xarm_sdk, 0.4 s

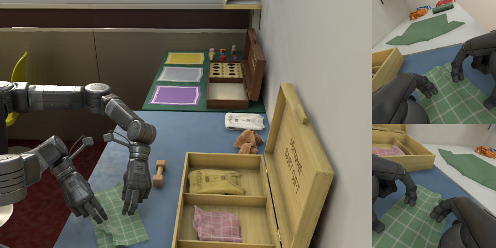R 468 -86 833, 31 15 -94, 55 -83 5, 60, tips 15 9 125, 24 84 126, 6 84 125, -10 40 66, -21 39 59. L 543 -48 833, -30 -17 -94, -35 93 -5, 60, tips 15 -9 125, 24 -84 125, 6 -85 125, -10 -41 66, -22 -40 59. Base. Camera 804 -889 1561, -8 88 -47, 100 8 -1
right.set_servo_cartesian([468.2, -86.2, 833.4, 176.8, -19.9, 34.8])
right.set_gripper_position(532)
right.move_thumb(14.6, 9.1, 124.8)
right.move_index(23.9, 84.2, 125.7)
right.move_middle(6.3, 84.0, 125.4)
right.move_ring(-9.9, 39.9, 65.9)
right.move_little(-21.4, 38.8, 59.4)
left.set_servo_cartesian([543.4, -47.9, 833.1, -176.8, -20.1, -160.4])
left.set_gripper_position(532)
left.move_thumb(14.7, -9.3, 124.6)
left.move_index(23.7, -84.0, 125.5)
left.move_middle(6.3, -84.7, 124.9)
left.move_ring(-10.1, -40.6, 66.2)
left.move_little(-21.5, -39.5, 59.3)
base.move(0.0, 0.0, 0.0)

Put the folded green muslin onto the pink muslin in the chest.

right.set_servo_cartesian([468.6, -85.9, 820.0, 177.0, -20.5, 34.7])
right.set_gripper_position(533)
right.move_thumb(14.6, 9.0, 124.8)
right.move_index(23.9, 84.4, 125.7)
right.move_middle(6.2, 84.2, 125.4)
right.move_ring(-9.9, 40.0, 66.5)
right.move_little(-21.1, 38.8, 59.4)
left.set_servo_cartesian([542.9, -47.9, 819.5, -177.2, -20.0, -160.3])
left.set_gripper_position(534)
left.move_thumb(14.7, -9.0, 124.6)
left.move_index(23.6, -84.1, 125.5)
left.move_middle(6.2, -84.9, 125.0)
left.move_ring(-10.2, -40.6, 66.3)
left.move_little(-21.2, -39.5, 59.3)
base.move(0.1, 0.0, 0.0)
